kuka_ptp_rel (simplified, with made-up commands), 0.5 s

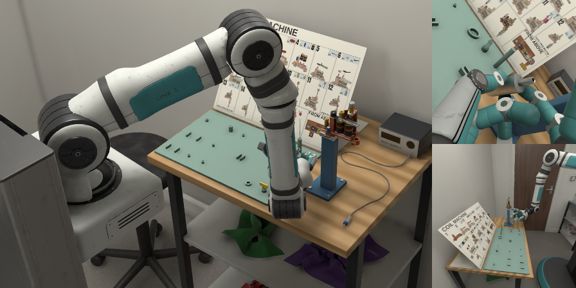R joints 28 65 110 -67 -72 109, 612 -44 89, 76 59 -28, 54 -81 -24, 23, tips 0 -8 147, 111 -37 129, 13 22 146, -14 21 146, 20 7 93. Torso joints 789. Base. Camera -444 -944 1162, 54 60 -59, 71 -70 -6

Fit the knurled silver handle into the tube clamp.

PTP_REL {A1 8.78, A2 5.14, A3 -32.21, A4 -40.57, A5 -4.19, A6 15.77}
GRIP(8.8)
